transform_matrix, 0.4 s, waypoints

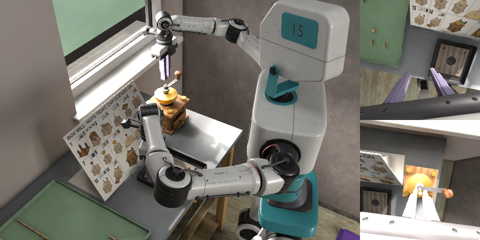R 541 -353 256, 0 0 -100, -31 -95 1, 16. L 450 139 197, 0 0 -100, 5 -100 0, 61. Base. Camera 140 1009 1215, 18 -74 -65, -97 -24 0
right matrix: 0.949 -0.315 -0.002 0.541 -0.315 -0.949 -0.005 -0.353 -0.001 0.005 -1.000 0.256; gripper: 0.016
left matrix: 0.999 0.054 -0.002 0.450 0.054 -0.999 -0.002 0.139 -0.002 0.002 -1.000 0.197; gripper: 0.061
base: 0.000 0.000 0.000

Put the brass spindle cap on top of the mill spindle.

right matrix: 0.947 -0.322 0.005 0.541 -0.322 -0.947 0.006 -0.354 0.003 -0.007 -1.000 0.237; gripper: 0.000
